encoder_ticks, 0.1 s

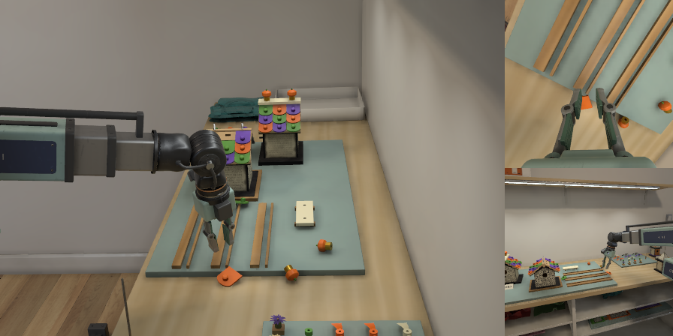R joints 73 81 53 53 15 -75 -110, 277 -538 79, 26 -2 -96, 54 -83 17, 24. Torso joints 700. Base. Camera -977 -720 730, 93 8 -36, 6 -100 -5
2874,2966,53,53,2214,1193,800,24,700,0,0,2048

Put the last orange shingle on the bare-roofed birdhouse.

2941,2949,48,48,2265,1183,585,24,700,0,0,2048
